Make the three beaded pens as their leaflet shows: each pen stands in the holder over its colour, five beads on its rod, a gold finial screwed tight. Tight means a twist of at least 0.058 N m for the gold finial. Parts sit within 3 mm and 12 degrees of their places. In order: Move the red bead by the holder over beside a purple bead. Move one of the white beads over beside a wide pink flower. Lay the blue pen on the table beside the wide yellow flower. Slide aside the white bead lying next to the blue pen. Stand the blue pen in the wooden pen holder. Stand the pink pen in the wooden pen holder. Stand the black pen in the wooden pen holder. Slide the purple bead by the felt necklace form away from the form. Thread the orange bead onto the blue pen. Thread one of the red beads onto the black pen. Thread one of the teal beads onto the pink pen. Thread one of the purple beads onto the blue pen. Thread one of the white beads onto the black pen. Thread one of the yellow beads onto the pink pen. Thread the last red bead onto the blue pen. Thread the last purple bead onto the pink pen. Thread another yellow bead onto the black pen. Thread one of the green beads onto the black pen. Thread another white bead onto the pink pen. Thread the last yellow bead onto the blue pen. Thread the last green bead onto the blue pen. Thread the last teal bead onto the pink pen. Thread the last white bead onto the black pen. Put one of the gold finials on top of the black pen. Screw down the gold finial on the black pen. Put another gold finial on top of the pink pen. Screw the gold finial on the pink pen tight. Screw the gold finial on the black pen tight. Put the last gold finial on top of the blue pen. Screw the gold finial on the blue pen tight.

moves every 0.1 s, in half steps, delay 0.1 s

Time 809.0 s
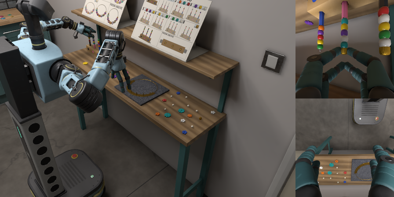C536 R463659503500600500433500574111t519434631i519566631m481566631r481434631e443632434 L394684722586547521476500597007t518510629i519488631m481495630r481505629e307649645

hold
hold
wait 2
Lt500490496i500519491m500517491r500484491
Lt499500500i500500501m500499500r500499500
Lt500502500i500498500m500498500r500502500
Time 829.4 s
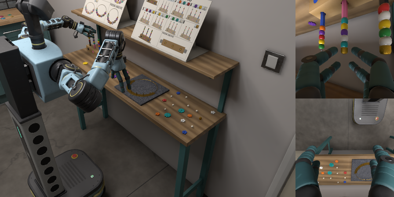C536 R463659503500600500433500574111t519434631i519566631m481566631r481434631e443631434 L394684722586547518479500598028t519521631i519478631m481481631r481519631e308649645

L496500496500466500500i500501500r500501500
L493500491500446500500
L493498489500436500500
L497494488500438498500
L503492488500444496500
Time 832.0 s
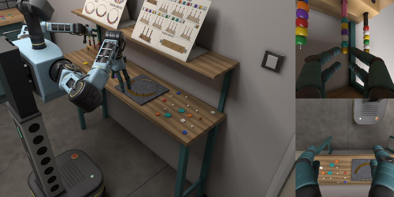C536 R463659503500600500433500574111t519434631i519566631m481566631r481434631e443631434 L393684722527547584405500530016t519516631i519484631m481485631r481515631e309646646

Lt500496500i500505500r500495500
Lt500496500i500505500m500505500r500494500
Lt500501500i500500499m500505500r500495500
Li500500499r500494500
Lm500505500
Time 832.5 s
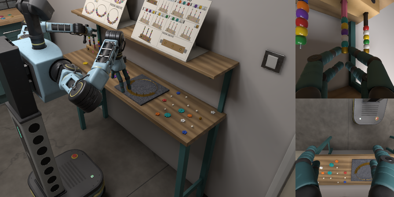C536 R463659503500600500433500574111t519434631i519566631m481566631r481434631e443631434 L393684722527547584405500530012t519514631i519486632m481491631r481508631e309646646

L498498498500506500500t500499500i500502500m500501500r500499500
L498498498500518500500t500490496i500515494m500513494r500487493
L498498498500528500500t500481491i500527485m500525484r500474483
L496498500500534500500t500477488i500534478m500532477r500467476
L496498500500536500500
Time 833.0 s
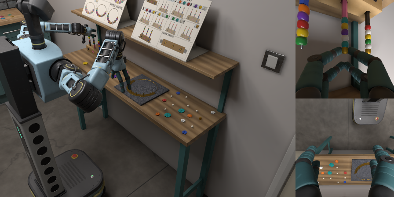C536 R463659503500600500433500574111t519434631i519566631m481566631r481434631e443631434 L393684722535547581408500539007t519512630i519489630m481494630r481504630e306646645

L498498500500538500500r500469477
L498498500500538500500
L498498500500538500500
L496500498500538500500
L496500500500536500500
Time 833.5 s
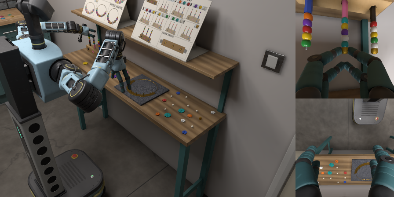C536 R463659503500600500433500574111t519434631i519566631m481566631r481434631e443631434 L394684722555548569422500562007t519511630i519489630m481494630r481504630e301647642

L496500500500536500500
L496498500500536498500
L496498502500536498500
L496498502500536498500
L496498502500538500500
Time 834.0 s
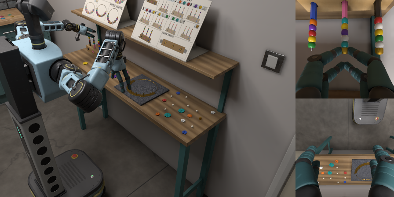C536 R463659503500600500433500574111t519434631i519566631m481566631r481434631e443631434 L393684722570548553440500580007t519511630i519489630m481494630r481504630e299646641

L498498500500538500500
L500498498502532498500
L500498498502522498500
hold
hold
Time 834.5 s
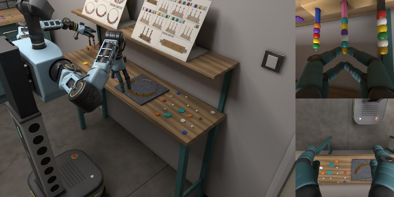C536 R463659503500600500433500574111t519434631i519566631m481566631r481434631e443631434 L393684722580547537458500591007t519511630i519489630m481494630r481504630e301648643

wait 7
Lt500484492i500528483m500525483r500474482
Lt500494498i500512495m500510495r500489495
Lt500501500i500499500m500499500r500501500
Lt500503500i500497500m500497500r500503500
Lt500505500i500496500m500496500r500505500
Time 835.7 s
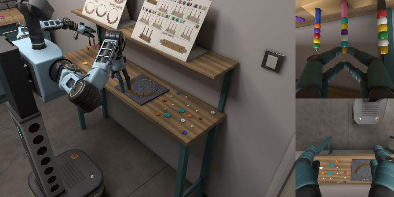C536 R463659503500600500433500574111t519434631i519566631m481566631r481434631e443631434 L393684722580547536459500591010t519513630i519487631m481493630r481506631e302648643

Lt500510500i500492499m500489500r500513500
Lt500508501i500493500m500489500r500513500
Lt500503501i500496500m500491501
hold
hold
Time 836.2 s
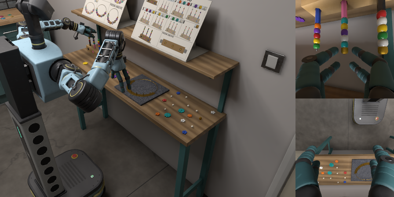C536 R463659503500600500433500574111t519434631i519566631m481566631r481434631e443631434 L393684722580547536459500591025t519521631i519480631m481481631r481520631e302648643

Lm500498500
Lm500499500
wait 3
L496500496498482500500
L496500496498466500500
Re502500502 L497498494500454500500e479482490
L499496492500452498500
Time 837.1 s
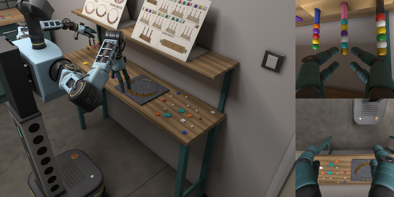C536 R463659503500600500433500574111t519434631i519566631m481566631r481434631e443631434 L393685722577548542452500588025t519520631i519480631m481479631r481520631e300647642

L501494490500448498500
L503494494500444498500
L502492498502438498500
L504492502504428498500
L504492502504418496500
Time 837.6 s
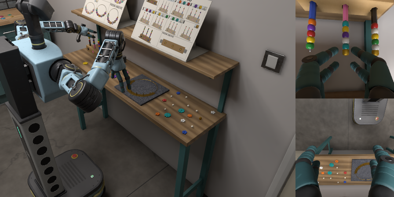C536 R463659503500600500433500574111t519434631i519566631m481566631r481434631e443631434 L393685721556549566424500565025t519520631i519480631m481479631r481520631e299645641

L502492502504434496500
hold
hold
L498498498500494500500
hold
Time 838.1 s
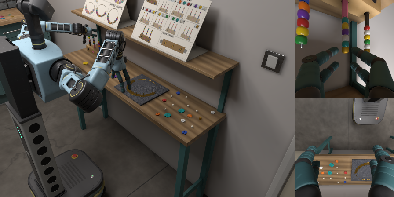C536 R463659503500600500433500574111t519434631i519566631m481566631r481434631e443631434 L393684722528547584405501531025t519520631i519480631m481479631r481520631e308645645

hold
hold
L498500500
L498500502500500502500
hold
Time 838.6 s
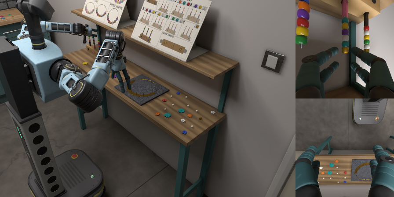C536 R463659503500600500433500574111t519434631i519566631m481566631r481434631e443631434 L393684722527547584405501531025t519520631i519480631m481479631r481520631e308645645

hold
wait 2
Lt499495500i500504500m500505500r500496500
hold
Lt500495500i500504500m500505500r500496500
Lt500495500i500504500m500505500r500496500
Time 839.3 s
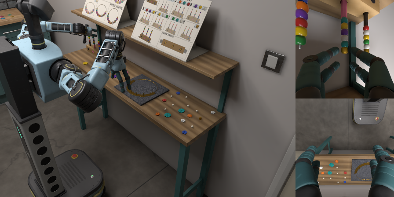C536 R463659503500600500433500574111t519434631i519566631m481566631r481434631e443631434 L393684722527547584405500531019t518517631i519482631m481482631r481518631e309645645

Lt500495500i500504500m500505500r500496500
Lt500495500i500504500m500505500r500496500
Lt500497500i500502500m500505500r500496500
Lt500501500i500499500m500505500r500496501
Lm500505500r500496501
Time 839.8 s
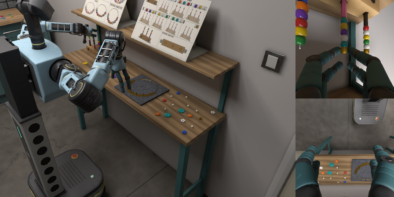C536 R463659503500600500433500574111t519434631i519566631m481566631r481434631e443631434 L393684722527547584405500531011t518511631i519485631m481489631r481513631e309645646

Lm500505500r500496501
L500500498500506500500r500494500
L500498498502516500500t500495498i500508498m500506497r500493497
L498498498502526500500t500485494i500521491m500519489r500480489
L496498498500534500500t500498500i500501500m500502499r500497499
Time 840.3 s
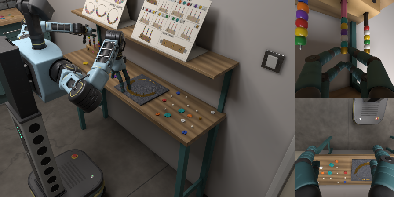C536 R463659503500600500433500574111t519434631i519566631m481566631r481434631e443631434 L393684722531547583406500535010t518511631i519486631m481495631r481507631e307645645

L498498498500536500500t500492496i500514494m500515492r500484492
L498498498500538500500t500484491i500526485m500527483r500473483
L498500498500538498500t500478487i500535478m500534475r500466475
L498498498500538498500t500480489m500533476
L498498498500536500500
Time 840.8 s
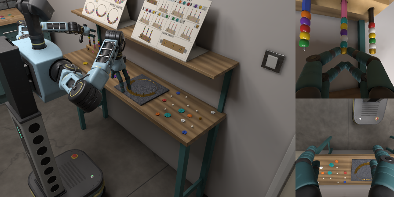C536 R463659503500600500433500574111t519434631i519566631m481566631r481434631e443631434 L393684722551547572418500558007t518509629i519486631m481496630r481506631e301646642

L498498498500536500500
L498498498500536500500
L496498498500538500500
L496498500500538500500
L496498500500536498500
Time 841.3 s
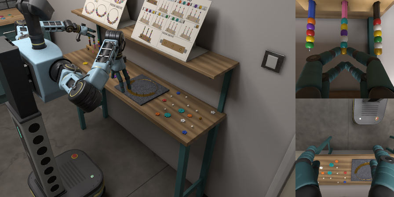C536 R463659503500600500433500574111t519434631i519566631m481566631r481434631e443631434 L394684722566548558434500575007t518509629i519487631m481496630r481506631e299646641

L498498500500536498500
L498498500500538498500
L500498498502538500500
L500498498502538498500
L500496498502532498500
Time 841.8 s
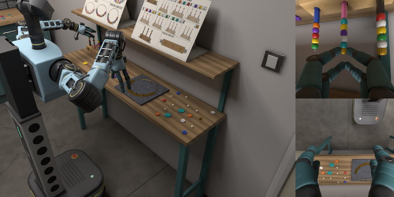C536 R463659503500600500433500574111t519434631i519566631m481566631r481434631e443631434 L394684722580548537458500591007t518509629i519487631m481496630r481506631e302647643

hold
L500496498500510500500
L498498498500504500500
hold
L498498496
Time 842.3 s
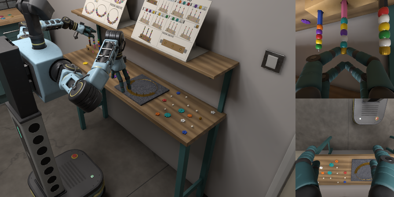C536 R463659503500600500433500574111t519434631i519566631m481566631r481434631e443631434 L394684722584547528468500595007t519509629i519487631m481496630r481506631e304648644

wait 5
Lt500485493i500529484m500527482r500472482
Lt500494497i500512495m500511494r500488494
Lt500501500i500499500m500499500r500501500
Lt500503500i500497500m500497500r500503500
Lt500504500i500495500m500496500r500505500
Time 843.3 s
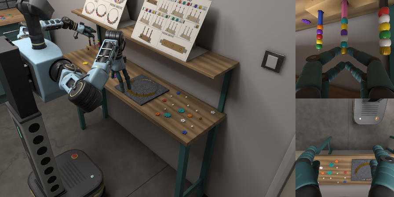C536 R463659503500600500433500574111t519434631i519566631m481566631r481434631e443631434 L394684722584547528469500595010t519511630i519485631m481494631r481507631e304648644

Lt500511501i500490500m500486500r500513500
Li500493500
Lt500505501i500498500
Lm500495500
hold
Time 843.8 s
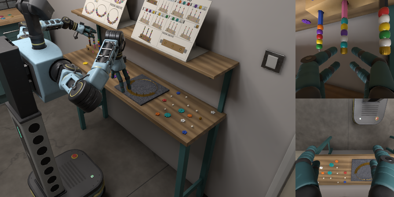C536 R463659503500600500433500574111t519434631i519566631m481566631r481434631e443631434 L394684721584547528469500595028t519521631i519478631m481481631r481520631e304648644

hold
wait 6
L498498498500482500500
L496498496500466502500
L497498494500452500500
Re502502500 L497494490500450500500e473480487
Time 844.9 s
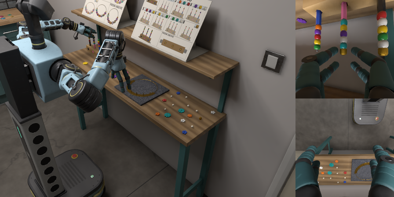C536 R463659503500600500433500574111t519434631i519566631m481566631r481434631e443631434 L393685722580548537458500591026t519520631i519479631m481480631r481521631e302647643

L501494488500450498500
L503494490500452498500
L505496494502452498500
L502494498502450496500
L502494500502440498500
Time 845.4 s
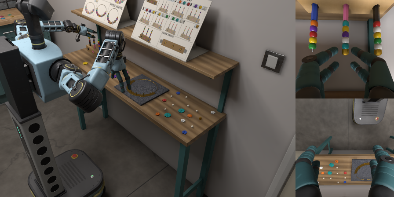C536 R463659503500600500433500574111t519434631i519566631m481566631r481434631e443632434 L393685721562549561430500571026t519520631i519479631m481479631r481521631e299645641

L504494502502422498500
L504492502504420498500
L504490502504442496500
hold
hold
